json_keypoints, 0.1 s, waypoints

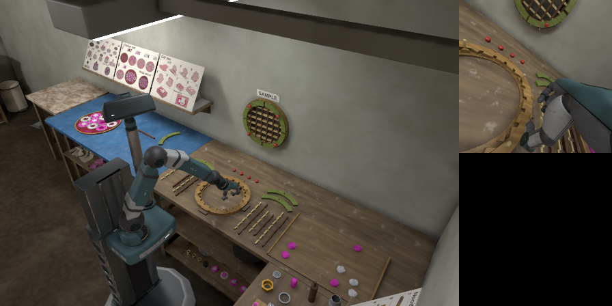R 244 514 100, 0 0 -100, 36 93 0, 30, tips 16 16 107, 16 78 108, 6 43 74. Base. Camera 1088 -543 1393, -51 63 -59, 78 62 -1
{"arm": {"points": [243.3, 513.4, 219.9, 234.6, 490.8, 99.8, 252.5, 537.1, 100.1], "thumb": [16.1, 16.2, 107.3], "index": [16.0, 78.3, 107.9], "middle": [6.4, 43.4, 74.3]}, "base": [0.0, 0.0, 0.000]}

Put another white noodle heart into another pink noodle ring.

{"arm": {"points": [241.6, 512.7, 219.7, 233.0, 490.1, 99.6, 250.9, 536.5, 99.8], "thumb": [16.1, 16.3, 107.3], "index": [15.6, 78.6, 107.9], "middle": [6.5, 43.2, 73.7]}, "base": [42.6, 0.0, 0.000]}
